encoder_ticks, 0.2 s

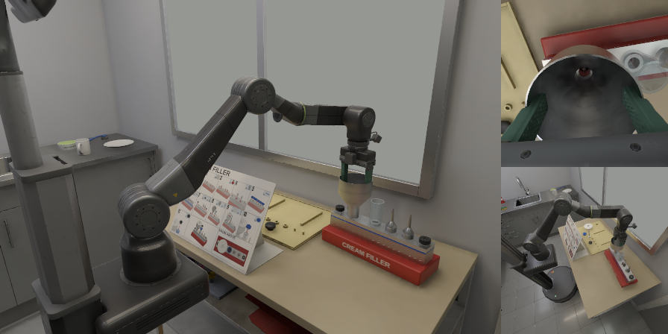R joints 15 57 39 0 82 -7, 708 -245 232, 1 0 -100, -14 -99 0, 83. Torso joints 545. Base. Camera -298 -807 665, 65 70 -32, 73 -69 -2
2221,2702,2497,2046,2986,1967,83,545,0,0,2048

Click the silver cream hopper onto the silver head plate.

2218,2703,2501,2045,2987,1971,86,544,0,0,2048
